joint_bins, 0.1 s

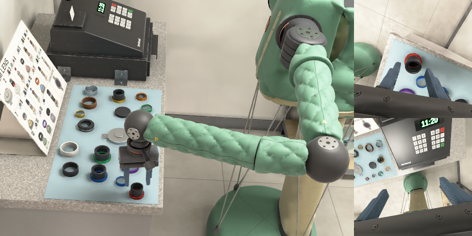R joints 125 38 -93 107 -58 99 -109, 637 -88 471, 0 0 -100, 0 -100 0, 110. L joints 93 92 -99 113 87 -84 123, 575 647 58, 0 0 -100, 98 21 0, 52. Torso joints 728. Camera 501 1866 1214, -2 -80 -60, -100 -4 8

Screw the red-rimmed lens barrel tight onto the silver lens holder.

128 128 128 128 128 128 128 255 125 127 127 127 127 132 128 121 128
